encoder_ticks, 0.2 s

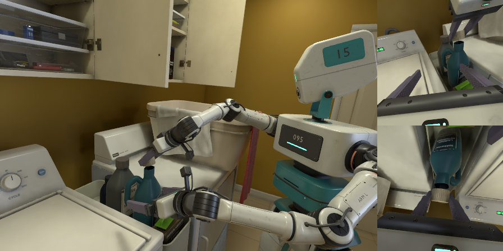R joints 108 -2 -125 45 -99 84 -85, 705 -195 166, 43 -58 -69, 78 63 -4, 54. L joints 64 15 -48 50 -79 49 -58, 719 -7 110, 42 -83 -37, -89 -45 0, 128. Torso joints 391. Camera 813 627 510, -31 -93 -22, -95 30 8
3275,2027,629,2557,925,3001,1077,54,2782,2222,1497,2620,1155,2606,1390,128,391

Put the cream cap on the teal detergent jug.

3269,2027,627,2561,922,2998,1085,44,2782,2222,1497,2620,1154,2606,1390,128,391
